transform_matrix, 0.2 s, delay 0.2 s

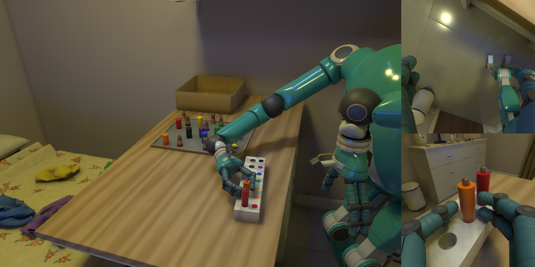R 536 136 843, -28 94 -17, 96 28 0, 25, tips 0 -22 145, 12 20 146, -12 21 147. L 375 378 955, 0 0 -100, 0 -100 0, 126, tips 0 75 145, 12 -74 147, -12 -74 147. Camera 707 899 1411, -5 -90 -44, -100 8 -4
right matrix: -0.053 0.959 -0.280 0.536 0.164 0.284 0.945 0.136 0.985 0.004 -0.172 0.843; gripper: 0.025; thumb: 0.000 -0.022 0.145; index: 0.012 0.020 0.146; middle: -0.012 0.021 0.147
left matrix: 1.000 0.000 0.000 0.375 0.000 -1.000 0.000 0.378 0.000 0.000 -1.000 0.955; gripper: 0.126; thumb: 0.000 0.075 0.145; index: 0.012 -0.074 0.147; middle: -0.012 -0.074 0.147

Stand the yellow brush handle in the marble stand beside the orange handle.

right matrix: -0.060 0.959 -0.278 0.538 0.193 0.285 0.939 0.129 0.979 0.003 -0.202 0.848; gripper: 0.026; thumb: 0.000 -0.023 0.145; middle: -0.012 0.020 0.147
left matrix: 1.000 0.001 0.000 0.375 0.001 -1.000 0.000 0.378 0.000 0.000 -1.000 0.955
